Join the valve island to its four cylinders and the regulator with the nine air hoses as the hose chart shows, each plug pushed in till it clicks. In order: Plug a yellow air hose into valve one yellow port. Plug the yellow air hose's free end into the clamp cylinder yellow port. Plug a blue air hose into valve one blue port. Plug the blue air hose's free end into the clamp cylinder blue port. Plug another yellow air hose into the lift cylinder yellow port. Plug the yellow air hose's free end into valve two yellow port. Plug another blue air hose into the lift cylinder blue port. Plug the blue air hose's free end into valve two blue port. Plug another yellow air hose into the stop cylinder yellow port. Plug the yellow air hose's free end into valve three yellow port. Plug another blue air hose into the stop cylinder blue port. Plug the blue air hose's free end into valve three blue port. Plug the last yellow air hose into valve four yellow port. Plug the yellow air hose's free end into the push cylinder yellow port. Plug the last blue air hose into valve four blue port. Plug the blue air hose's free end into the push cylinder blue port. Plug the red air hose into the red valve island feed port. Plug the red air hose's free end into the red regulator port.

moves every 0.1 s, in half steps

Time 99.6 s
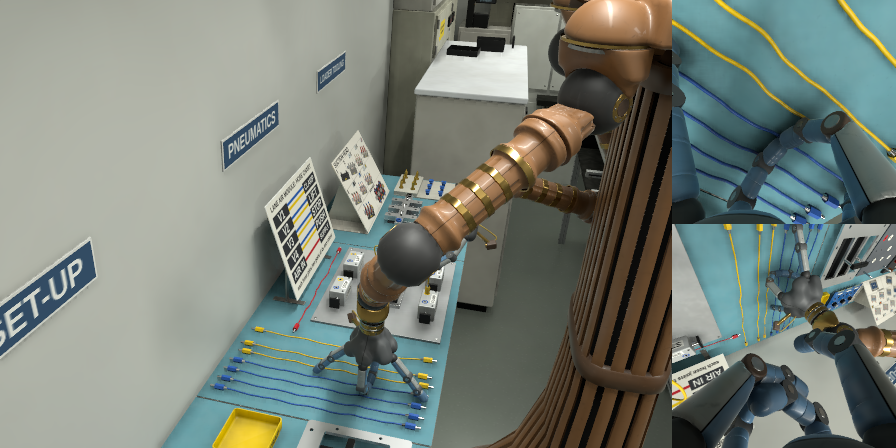C526 R560693600436567463442426467000t500523643i530500679m500478606r470500679e708665630 L528765562500600500536500593000t500507662i640500662m500492662r359500662e535625485

Li492500506r508500506
Li492500506r508500506
Li492500506r508500506
hold
Lr508500506
L502496499i492500506r509500506
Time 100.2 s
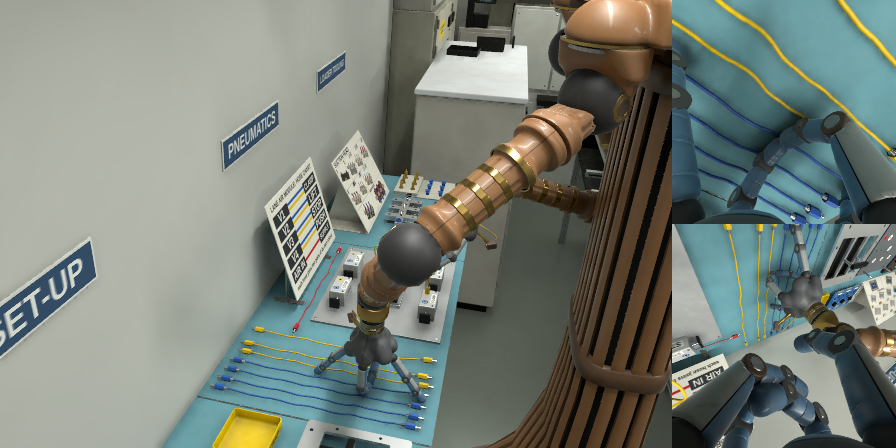C526 R560693600436567463442426467000t500523642i530500679m500478606r470500679e708665630 L528765562500600500536500593000t500507663i638500665m500492662r362500665e535625485

L502478499
L501460502i492500505
L499450503i495500503r507500504
L499442503500502500500i495500503r507500504
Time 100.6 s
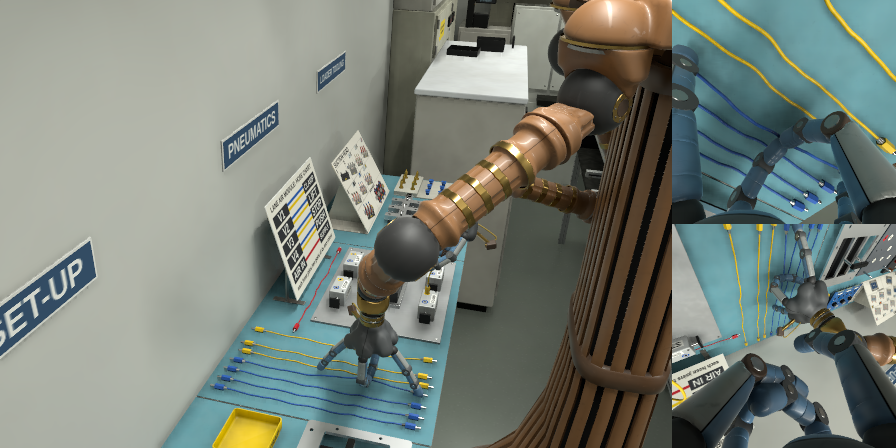C526 R560693600436567463442426467000t500523643i530500679m500478605r470500679e708665630 L527758562500600500536500593000t500507663i628500671m500492662r372500671e533621483

L497432502500504500500i494500503r506500504
L494420501500504500500r505500503
L494406501499504498500i496500502r503500501e483440480
L492396503499506498500i495500502r500500499e483432480
